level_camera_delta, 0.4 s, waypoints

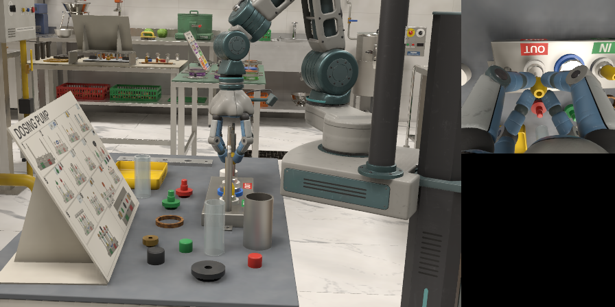R 11 356 1443, 3 100 -8, -74 -3 -68, 19, tips 0 -18 157, 19 0 157, 0 20 157, -19 0 157. Base. Camera 463, 1 24 97, 100 -3 0

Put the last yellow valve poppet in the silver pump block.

R500511500500500500486t500507497i489500495m500490495r513500494 B500500500
